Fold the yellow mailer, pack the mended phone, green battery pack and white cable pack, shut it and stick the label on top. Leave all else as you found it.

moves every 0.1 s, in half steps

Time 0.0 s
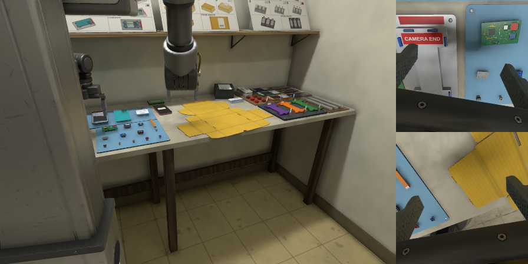C526 R486584503500600500599500516110e490537426 L389594478500600500599500516110e373538402

hold
L501498502
L501490513505502502500
L505476528513506506500
L509460548521512509500
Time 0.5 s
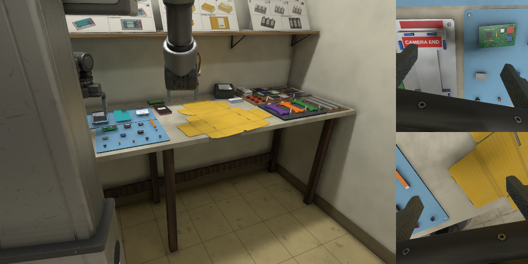C526 R486584503500600500599500516110e490537426 L390592480498600504599501514110e372538402

L515446563528516510500
L522430575536522514500
L534416579542526513500
L550404577546532514500e458474545
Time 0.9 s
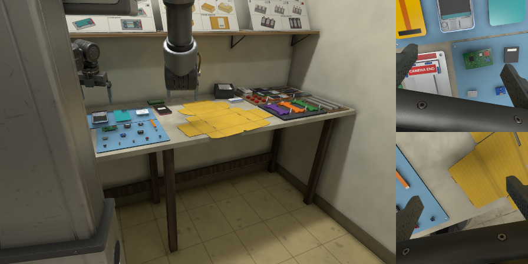C526 R486584503500600500599500516110e490537426 L394578494492596527600508501110e367535409

L562402568546538514500e451468550
L572406551546544514500e448464553
L580418528544548513500e447462549
L585436503538554513500e444456548
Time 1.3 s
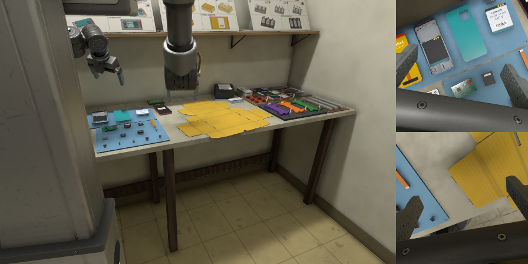C526 R486584503500600500599500516110e490537426 L408560505495581558595522478110e357528419

L579458477531556513500e441450547
L565486452520558513500e439446546
L548510427512558514500e437444542
L539526398501562513500e440442539
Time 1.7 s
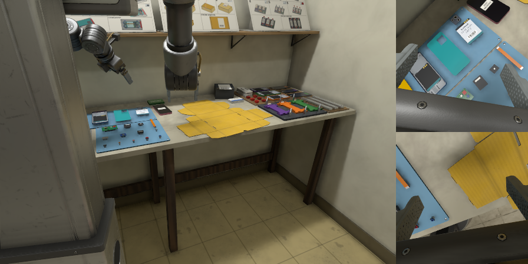C526 R486584503500600500599500516110e490537426 L421555497512571569577537449110e345517429

L524538367489564511500e442438534
L498548346479562513500e444436531
L462558336471554518500e447436528
L429562339464546523500e451438524
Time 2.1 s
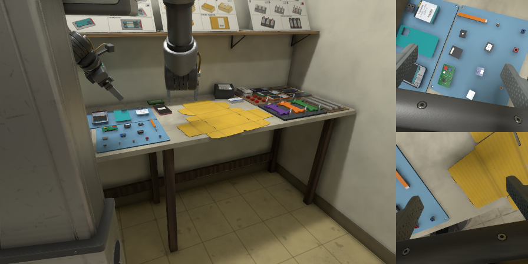C526 R486584503500600500599500516110e490537426 L422564468531579553547536419110e334505435

L404556353463536526500e456440520
L392546371465526527500e463446515
L391534391468518528500e471452514
L402522412474512526500e477460512
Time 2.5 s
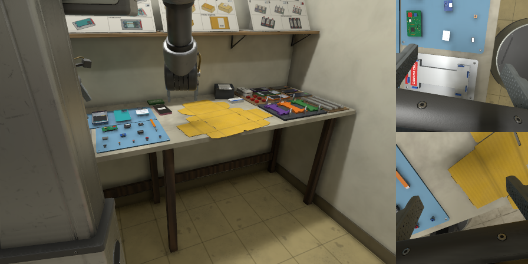C526 R485584503500600500599500516110e490537426 L402573442524593528524522406110e325494437

L419514433478510522500e483470507
L446508457486506514500e489480504
L473502481492502507500
hold
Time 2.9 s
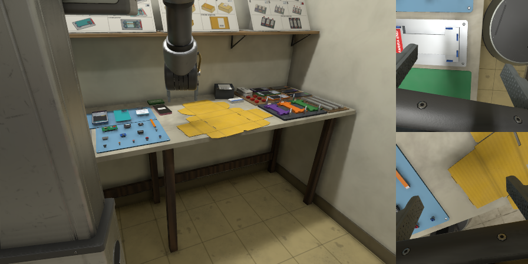C526 R485584503500600500599500516110e490537426 L390575432515597517518514403110e322490438

hold
hold
L502500499
hold
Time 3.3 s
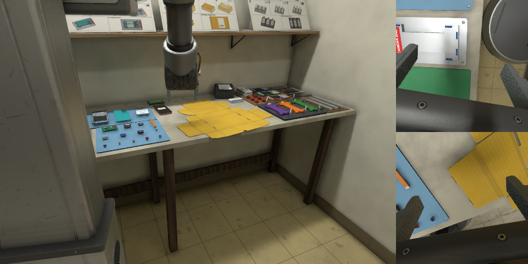C526 R486584503500600500599500516110e490537426 L390575432515598516518514403110e323490438

hold
L502500499
hold
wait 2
R498498501
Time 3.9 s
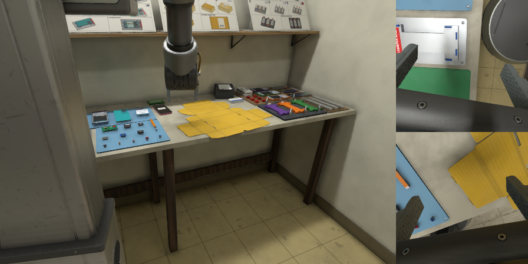C526 R486584503500600500599500516110e490537426 L390575432515598516518514403110e323490438

R494494507504496499500
R484488519509492496500
R475478534515486494500
R461468548522478491500
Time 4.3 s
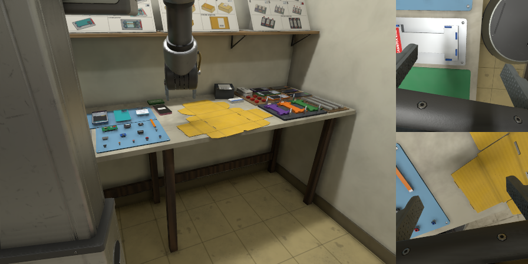C526 R483582506502600505598497521110e490536427 L390575432515598516518514403110e323490438

R446458558528472489500
R431452564533468487500
R418444569538462487500
R406442566540456486500
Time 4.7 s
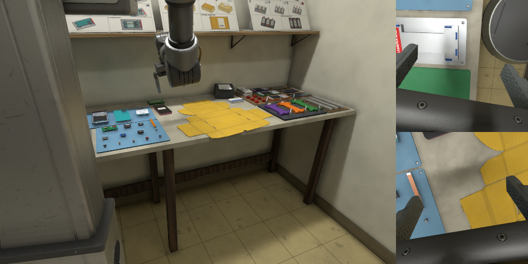C526 R470573519507596528590482539110e491534431 L390575432515598516518514403110e323490438

R393440560542452487500e516478535
R380444544542448487500e521476537
R372454523539442491500e523474536
R364470500534438493500e522474534
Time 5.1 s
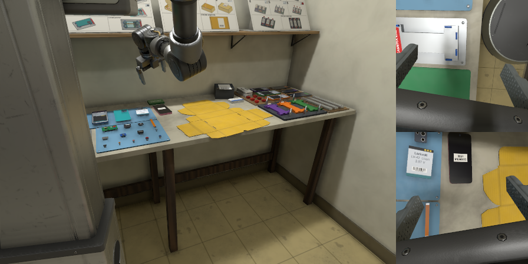C526 R447562528501584555570460559110e495529438 L390575432515598516518514403110e323490438

R360480479528434495500e522470539
R354484457524430501500e522462543
R353484434514428507500e521452552
R367494405502428510500e519440559
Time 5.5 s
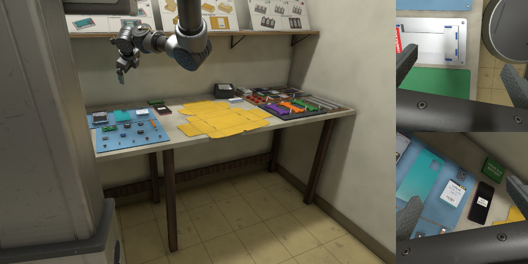C526 R419558521474573563538448576110e499521447 L390575432515598516518514403110e323490438

R402510380486432508500e518432562
R451534367471440499500e520428556
R505550367462450487500e519428553
R548558373456462477500e519432546
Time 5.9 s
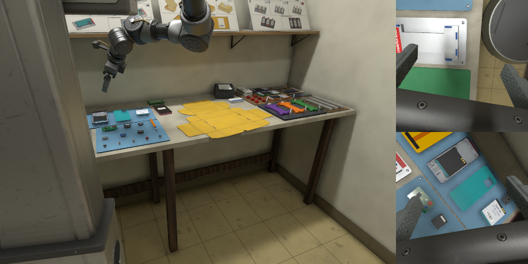C526 R407563496453580537503460592110e502508458 L390575432515598516518514403110e323490438

R583558389456474470500e518436540
R601548408459484467500e515442533
R606538425464490465500e513448527
R596524444471496466500e506458521
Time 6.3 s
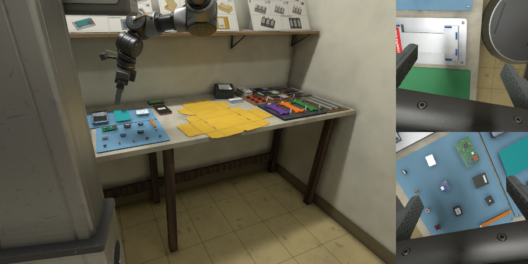C526 R425573477469595508485487598110e506497465 L390575432515598516518514403110e323490438

R581516459478500472500e504466516
R556508473484500481500e502478510
R529504486e500488506
R511500496496500495500
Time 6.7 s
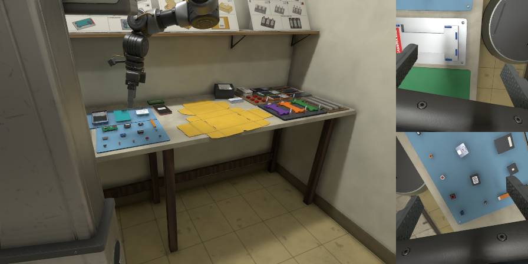C526 R437576471482598497484500599110e507492467 L390576432515598516518514403110e323490438

hold
hold
hold
hold
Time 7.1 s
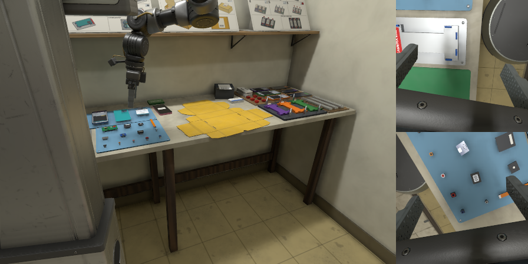C526 R437575471483599497484500599110e507492467 L390575432515598516518514403110e323490438

B500500497
B500500490
B500500481
B500500473
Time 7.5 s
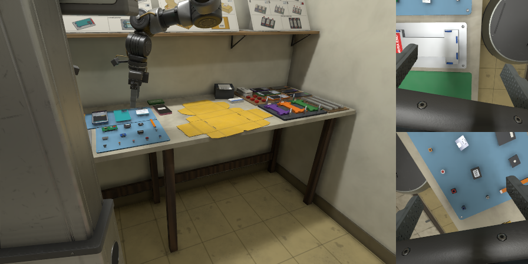C526 R441575471483599498487500599110e510492465 L393575434515598516515514402110e325490441

B500500466
R504500499 B500500458
B500500452
R502500499 L502498499 B500500444
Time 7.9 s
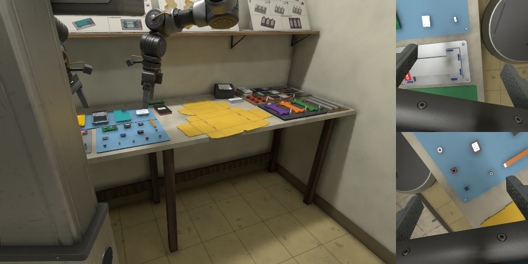C526 R455575469483599500500500600110e522492456 L403575438517598514503514401110e336490453

B500500438
B500500433
R502500499 L502500499 B500500429
B500500424
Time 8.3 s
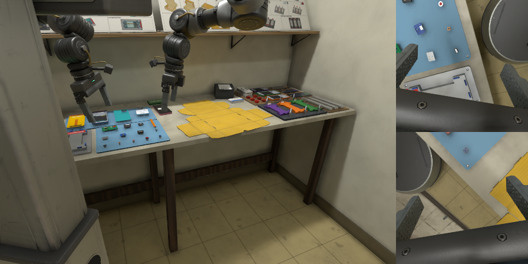C526 R478575462483599503519500598110e539492437 L420575442520598510483514402110e356490469

B500500420
L500500500 B500500417
B500500415
B500500412
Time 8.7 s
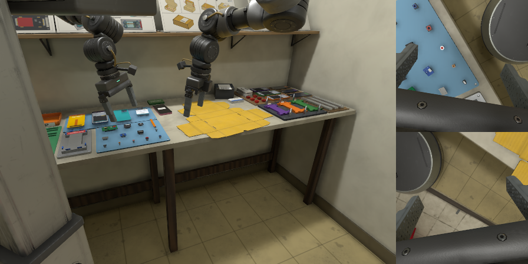C526 R502575448484599507542500591110e556492409 L441575442521598505460514409110e385490483

L501500497500502500500 B500500412
B500500411
B500500412
R499500498 B500500412
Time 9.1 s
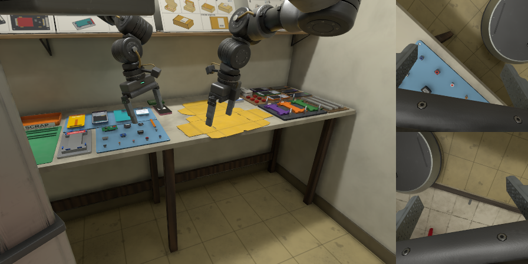C526 R523575427486598511564500577110e565492376 L463575436522598499438514423110e419490491

B500500416
B500500419
B500500422
B500500426
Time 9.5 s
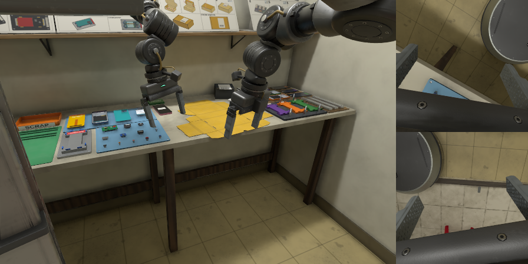C526 R537575404489598514580500561110e567492344 L481575427521598494422514439110e451490490

B500500432
L498498501 B500500438
B500500444
R499498503 L499500503 B500500450
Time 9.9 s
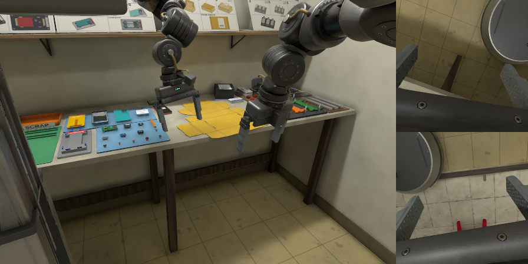C526 R544575384492598515589500546110e562492319 L493575417520598491413514453110e475490484

B500500457
L498500501500498500500 B500500464
L498500501 B500500472
B500500480
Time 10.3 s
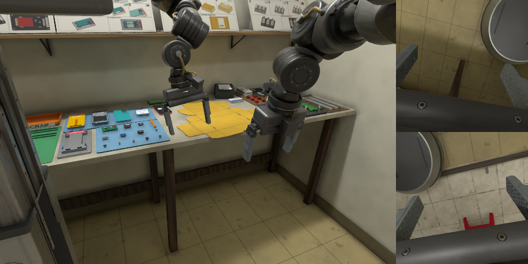C526 R547575374493598516593500537110e558492305 L498575411519598489409514461110e489490478

R499500503 B500500488
L499500503 B501500495
B504500500
B511500501
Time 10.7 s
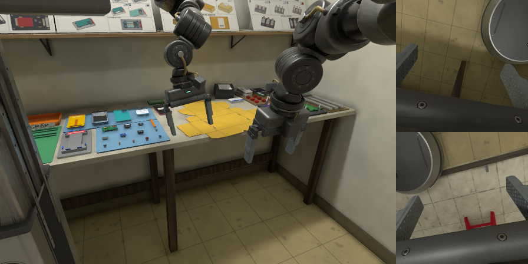C526 R548575372494599516593500536110e557492303 L500575410519598489408514463110e492490477

B519500501
B526500501
B533500501
B539500500
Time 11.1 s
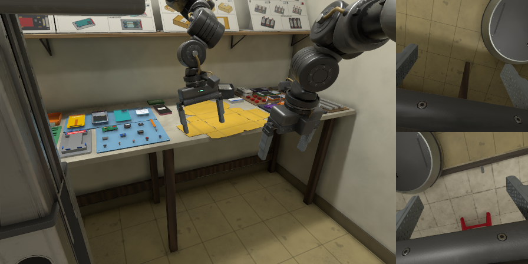C526 R558575377494598516593500536110e567492307 L510575414519598489408514462110e501490481

B546500500
B551500500
B557500501
B561500501
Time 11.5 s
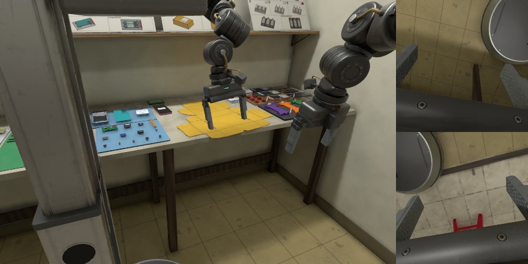C526 R579575384494599516593500536110e586492314 L531575422519598489408514462110e520490488

B566500501
B569500500
B573500500
B574500501
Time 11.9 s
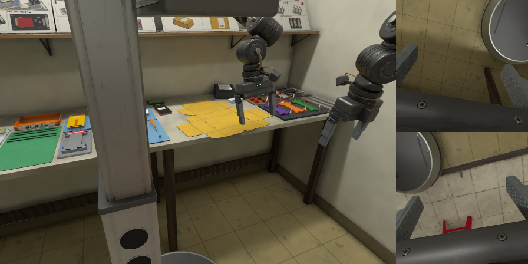C526 R606575395494599516593500536110e612492324 L558575433519598489408514462110e546490498

B576500501
B576500501
B577500500
B576500501
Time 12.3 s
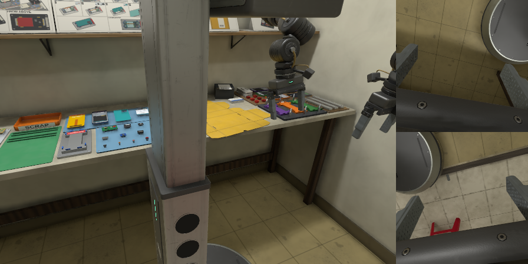C526 R635575406494599516593500536110e642492336 L587575444519598489408514462110e575490510

B575500501
B573500501
B568500500
B565500500
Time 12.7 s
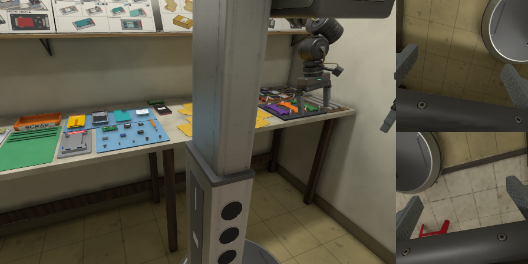C526 R663576417493599516593501536110e670492347 L615576455519598489408513462110e603490521

B561500500
B557500501
B551500501
B545500501
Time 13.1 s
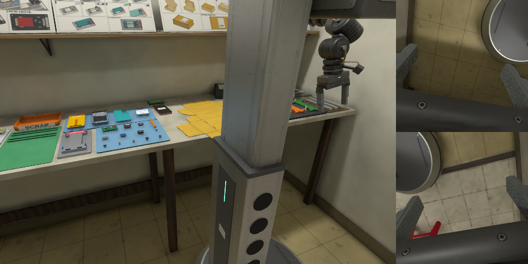C526 R684576426493599516593501536110e692492355 L636576463519598489409513462110e625490529

B538500500
B533500500
B525500500
B518500500
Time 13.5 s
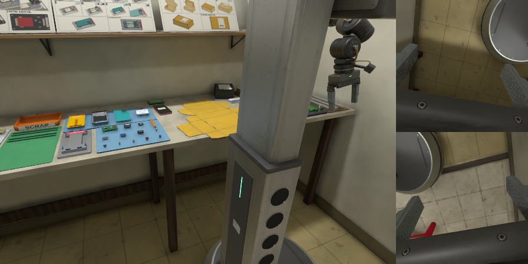C526 R696576430493599516593501536110e705492361 L647576468519598489409513462110e638490534

B511500500
hold
B501500504
B499500511
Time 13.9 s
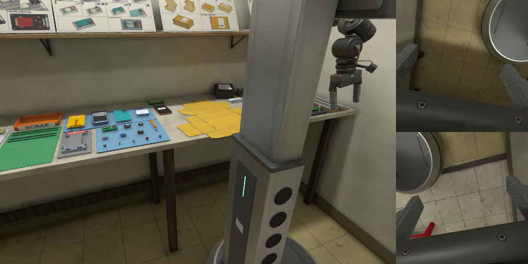C526 R697575431493598516593500537110e708492362 L649575469519598489409514461110e641490536

B499500519
B500500525
B500500532
R501500504 L499500503 B500500539
